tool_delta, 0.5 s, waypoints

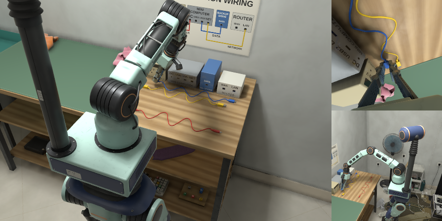R -24 863 1355, -33 92 23, -51 3 -86, 15. Base. Camera 917, 1 62 78, 100 -2 0

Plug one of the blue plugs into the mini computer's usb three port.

R517513460516500539486 B500500500
